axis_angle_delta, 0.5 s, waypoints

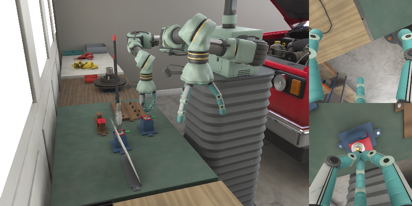R 428 -61 117, 0 -1 -100, -81 -59 1, 2, tips 0 -8 147, 8 5 147, -8 4 147. L 444 444 303, 0 0 -100, 0 -100 0, 142, tips 0 82 147, 71 -41 147, -71 -41 147. Base. Camera 839 1120 617, -34 -87 -35, -93 36 0

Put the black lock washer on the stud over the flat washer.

right position: -0.1 0.7 -1.5; rotation: 0.43 0.76 0.49 0.5; gripper: 0.0; thumb: 0.0 0.8 -0.4; index: -1.1 -0.6 -0.7; middle: 1.1 -0.6 -0.7
left position: 0.0 0.0 0.0; rotation: 0.48 -0.88 0.01 0.1
base: 0.0 0.0 0.0
